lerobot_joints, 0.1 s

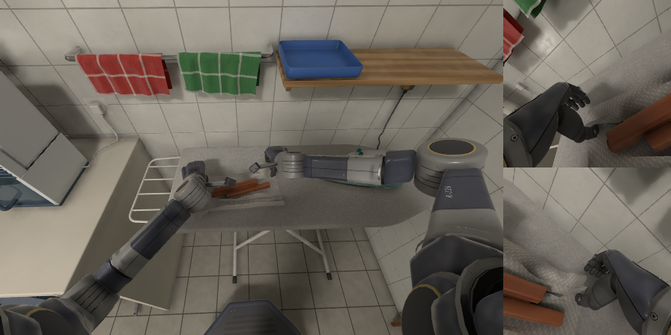R joints 32 79 -115 85 -155 45 -95, 603 -110 901, 19 2 -98, 98 10 19, 50, tips 15 15 125, 21 80 125, 4 79 125, -13 80 122, -28 82 109. L joints 45 31 -83 97 -14 -67 59, 557 142 905, 30 6 -95, -94 -17 -31, 49, tips 15 -15 125, 21 -79 125, 4 -79 125, -13 -80 121, -28 -82 109. Torso joints 637. Base. Camera 111 -5 1494, 64 -4 -77, -7 -100 0
{"right_j1.pos": 32.1, "right_j2.pos": 79.0, "right_j3.pos": -114.7, "right_j4.pos": 85.0, "right_j5.pos": -155.1, "right_j6.pos": 45.1, "right_j7.pos": -94.6, "right_grip.pos": 52, "right_thumb_x.pos": 15.2, "right_thumb_y.pos": 14.8, "right_thumb_z.pos": 124.6, "right_index_x.pos": 20.7, "right_index_y.pos": 79.7, "right_index_z.pos": 125.4, "right_middle_x.pos": 3.8, "right_middle_y.pos": 79.2, "right_middle_z.pos": 125.1, "right_ring_x.pos": -12.9, "right_ring_y.pos": 79.8, "right_ring_z.pos": 121.7, "right_little_x.pos": -27.9, "right_little_y.pos": 81.7, "right_little_z.pos": 109.1, "left_j1.pos": 44.6, "left_j2.pos": 31.1, "left_j3.pos": -82.7, "left_j4.pos": 97.1, "left_j5.pos": -14.3, "left_j6.pos": -67.4, "left_j7.pos": 58.7, "left_grip.pos": 51, "left_thumb_x.pos": 15.2, "left_thumb_y.pos": -15.0, "left_thumb_z.pos": 124.5, "left_index_x.pos": 20.9, "left_index_y.pos": -79.0, "left_index_z.pos": 125.1, "left_middle_x.pos": 4.0, "left_middle_y.pos": -79.2, "left_middle_z.pos": 125.4, "left_ring_x.pos": -12.9, "left_ring_y.pos": -79.5, "left_ring_z.pos": 121.4, "left_little_x.pos": -27.7, "left_little_y.pos": -82.0, "left_little_z.pos": 109.1, "t1.pos": 637.0, "forward.pos": 0.0, "left.pos": 0.0, "turn_left.pos": 0.0}

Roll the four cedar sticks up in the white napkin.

{"right_j1.pos": 33.2, "right_j2.pos": 77.7, "right_j3.pos": -114.5, "right_j4.pos": 86.3, "right_j5.pos": -159.9, "right_j6.pos": 45.8, "right_j7.pos": -92.3, "right_grip.pos": 52, "right_thumb_x.pos": 15.3, "right_thumb_y.pos": 14.9, "right_thumb_z.pos": 124.4, "right_index_x.pos": 20.7, "right_index_y.pos": 79.8, "right_index_z.pos": 125.4, "right_middle_x.pos": 4.0, "right_middle_y.pos": 79.3, "right_middle_z.pos": 124.8, "right_ring_x.pos": -12.8, "right_ring_y.pos": 79.8, "right_ring_z.pos": 121.7, "right_little_x.pos": -27.1, "right_little_y.pos": 81.4, "right_little_z.pos": 109.4, "left_j1.pos": 47.6, "left_j2.pos": 29.5, "left_j3.pos": -86.0, "left_j4.pos": 98.0, "left_j5.pos": -19.2, "left_j6.pos": -64.8, "left_j7.pos": 60.3, "left_grip.pos": 52, "left_thumb_x.pos": 14.3, "left_thumb_y.pos": -14.6, "left_thumb_z.pos": 124.5, "left_index_x.pos": 20.9, "left_index_y.pos": -79.0, "left_index_z.pos": 125.0, "left_middle_x.pos": 4.0, "left_middle_y.pos": -79.3, "left_middle_z.pos": 125.4, "left_ring_x.pos": -12.9, "left_ring_y.pos": -79.1, "left_ring_z.pos": 121.7, "left_little_x.pos": -27.6, "left_little_y.pos": -82.1, "left_little_z.pos": 109.1, "t1.pos": 636.9, "forward.pos": -0.1, "left.pos": 0.2, "turn_left.pos": 0.0}
